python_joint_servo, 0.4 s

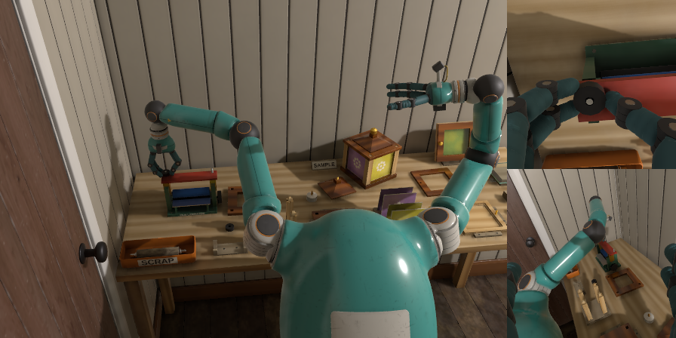R joints 118 66 12 113 118 -85 125, 311 -123 1294, 22 96 -19, 96 -25 -16, 126, tips 0 -75 146, 12 74 147, -12 74 147. L joints 144 35 100 71 -113 -95 10, 494 563 941, 0 0 -100, -6 -100 0, 20, tips 0 19 145, 12 -19 146, -12 -17 146. Torso joints 299. Base. Camera -822 247 1878, 81 1 -58, -1 -100 -3
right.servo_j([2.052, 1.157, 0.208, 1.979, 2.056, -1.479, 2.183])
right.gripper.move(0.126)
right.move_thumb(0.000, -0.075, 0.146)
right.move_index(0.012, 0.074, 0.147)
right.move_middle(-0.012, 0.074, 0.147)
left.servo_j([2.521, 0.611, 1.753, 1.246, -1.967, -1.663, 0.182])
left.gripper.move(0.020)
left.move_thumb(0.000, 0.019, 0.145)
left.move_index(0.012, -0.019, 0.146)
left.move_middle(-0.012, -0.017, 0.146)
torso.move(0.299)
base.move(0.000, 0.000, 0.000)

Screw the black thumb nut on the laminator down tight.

right.servo_j([2.052, 1.157, 0.209, 1.980, 2.057, -1.479, 2.183])
left.servo_j([2.608, 0.628, 1.850, 1.262, -2.078, -1.573, -0.753])
left.gripper.move(0.005)
left.move_thumb(0.000, 0.003, 0.138)
left.move_index(0.012, -0.004, 0.140)
left.move_middle(-0.012, -0.004, 0.141)
